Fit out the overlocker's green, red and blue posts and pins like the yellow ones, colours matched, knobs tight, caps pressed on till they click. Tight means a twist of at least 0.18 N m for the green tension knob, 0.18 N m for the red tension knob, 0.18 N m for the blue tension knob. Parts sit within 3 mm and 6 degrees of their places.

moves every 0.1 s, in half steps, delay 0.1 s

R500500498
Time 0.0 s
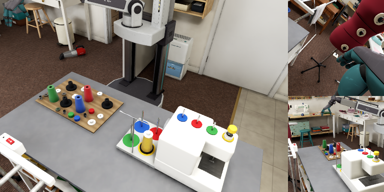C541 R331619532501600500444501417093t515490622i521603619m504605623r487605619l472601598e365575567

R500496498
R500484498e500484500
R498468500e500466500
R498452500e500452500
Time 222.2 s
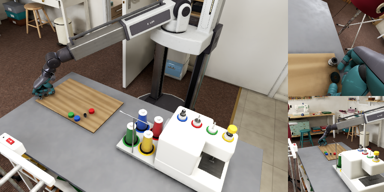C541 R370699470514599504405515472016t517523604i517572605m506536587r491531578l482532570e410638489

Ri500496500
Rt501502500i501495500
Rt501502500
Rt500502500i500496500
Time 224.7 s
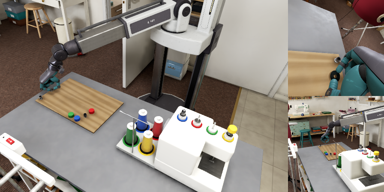C541 R388685467515599506409516461002t519531605i518563605m507533573r492529566l483531558e428625489

R594460457500480498500
R593462453500480498500
R593462451500478498500
R590462449500478498500
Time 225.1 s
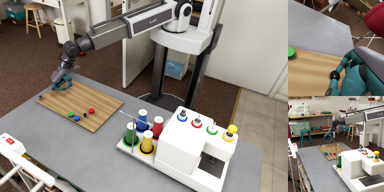C541 R408677459514599509416517448002t519531605i518563605m507533573r492529566l483531558e444617484

R590464447500480498500
R589464443502480498500
R589464443502480498500
R587466444500480498500
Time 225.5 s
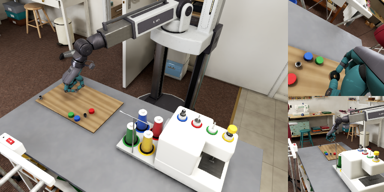C541 R425670449513599511424517438002t519531605i518563605m507533573r492529566l483531558e456612479

R587464444500480498500
R589464443500478498500
R589466443499478496500
R588466446499480496500
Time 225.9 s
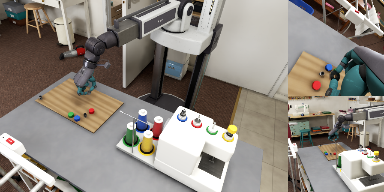C541 R446661436511598514436518425002t519531604i518563605m507533572r492529566l483531558e474604469

R588466446500480498500
R587464444500480498500
R587464444500480498500
R587464444500480498500
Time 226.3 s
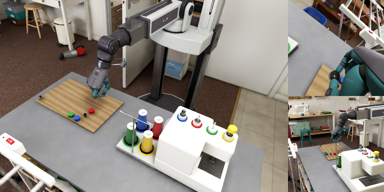C541 R465654424510598516448518417002t519531604i518563605m507533572r492529566l483531558e487597461

R590464445502480498500
R587466444502478498500t498503497m500500499r499500498
R587464444500478498500
R588464446499480496500
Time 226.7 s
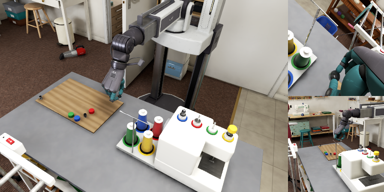C541 R484646412507598518461519410002t518531604i518563605m507533572r492529566l483531558e500591451

R588464446499480496500
R587464444500480498500
R586466446500480498500
R586464446500480498500
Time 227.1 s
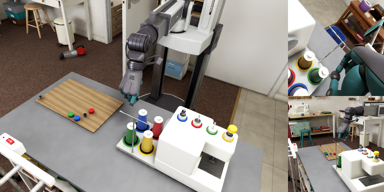C541 R503639401506598519475520405002t518531604i518563605m507533572r492529566l483531558e513584441

R588464446500480498500
R586466446500480498500
R586468448500480498500
R584472450500480498500
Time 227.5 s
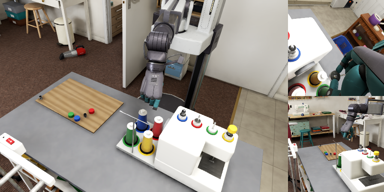C541 R522631389503598520489520403002t518531604i518563605m507533572r492529566l483531558e527578429

R585474452500480498500
R584478456499482496500
R584486458499482496500
R585492462500484498500
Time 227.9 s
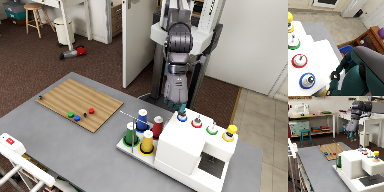C541 R540626379501598520503520402002t518531604i518563605m507533572r492529566l483531558e539574420

R583498467500490500500
R580504471
R575514478500500498500
R570524485
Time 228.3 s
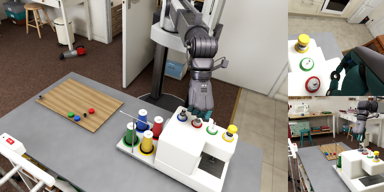C541 R556626373500598521509521403002t518531604i518563605m507533572r492529566l483531558e550574414

R558530494
R541528501
R521518502
hold
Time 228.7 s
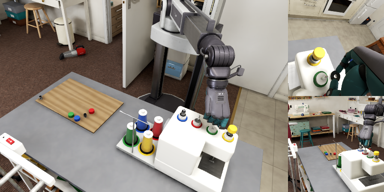C541 R570633371500598521509521403002t518531604i518563605m507533572r492529566l483531558e562580413

hold
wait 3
R496498499
hold
R496498501
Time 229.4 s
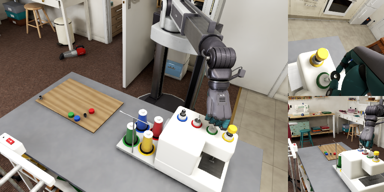C541 R570633371501598521509520403002t518531604i518563605m507533572r492529566l483531558e562580412

hold
hold
R498500502
R499504504t500503497
R501504506
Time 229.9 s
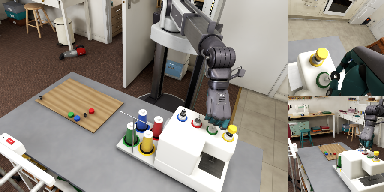C541 R570633372501598521509520403002t518531604i518563605m507533572r492529566l483531558e562580413

R501504504
R498508502
R498512500
R498514500
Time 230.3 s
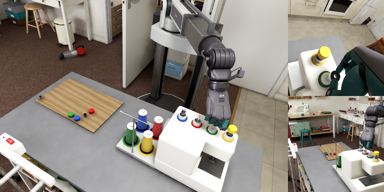C541 R570635372501598521509521403002t518531604i518563605m507533572r492529566l483531558e562581414

R498516500
R496520501
R496524501
R498524500
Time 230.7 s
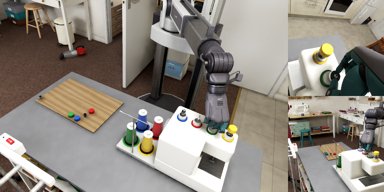C541 R570639372501598521509521403002t518531604i518563605m507533572r492529566l483531558e562584414

R498520500
R498518500
R498514500
R498508500
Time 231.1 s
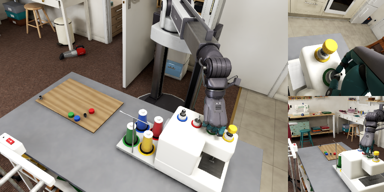C541 R570643372501598521509520403002t518531604i518563605m507533572r492529566l483531558e562589414

hold
hold
Rt500501499i500498499r500500499l501500500
Rt500500501i500499500r500500499l500500499
Rt500499500i500501500r499500500l500500501
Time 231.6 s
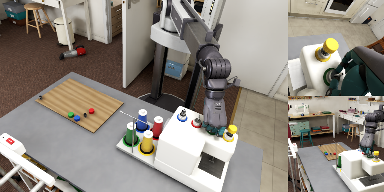C541 R570643372501598521509520403002t518531604i518564605m507533572r492529566l483531558e562589414

R498498500r499500500l500500501
R498478500t500499499i500502500r500500501
R496456501t500498500r501500500l501500500
R496442501t499495501i499505501m500500504r500501503l500500502
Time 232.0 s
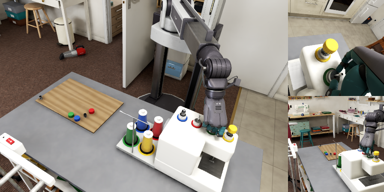C541 R570641372501598521509520403004t518530604i518565605m507533572r492528566l483531558e562585414

R490440502500502500500t499493502i499507501m500502508r500501506l500500508
R466454514500506500500t499495500m500502511r499501506l500501506
R436468528500510500500m500503510r500501506l500500506
R409486539500514500500r500502504l500500505
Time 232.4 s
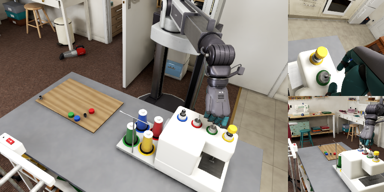C541 R566630374501598520506520402015t517524605i517572606m507534581r492530573l482531564e557577417

R398498543500516500500m500501504r500501503
R394508545500518500500r500501503l500501503
R394512545500518502500l500501502
R396514545500518502500m500501501l500501502
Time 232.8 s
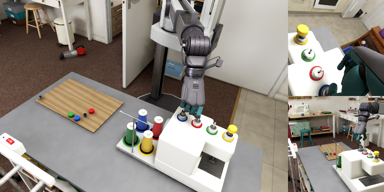C541 R548630382503598520496520402016t517523604i517572606m507536586r492531577l482531568e545577425

R396516545500516502500l500501502
R394518545500516502500
R394520545500518502500
R396520545500518502500
